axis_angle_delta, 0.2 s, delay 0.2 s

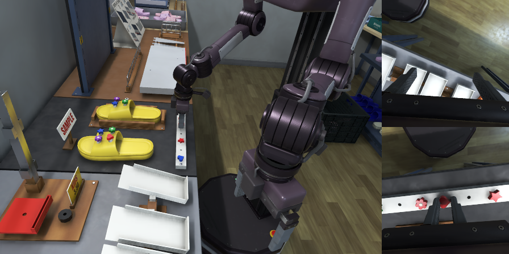R 330 -119 33, 0 -1 -100, 37 93 -1, 20. L 405 461 237, 0 0 -100, 0 100 0, 110. Base. Camera 662 685 650, -34 -73 -59, -93 37 8

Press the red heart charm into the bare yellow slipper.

right position: 1.5 -1.3 5.6; rotation: 0.02 0.01 1.00 17.4; gripper: 0.0
left position: 0.0 0.0 0.0
base: 0.0 0.0 0.0
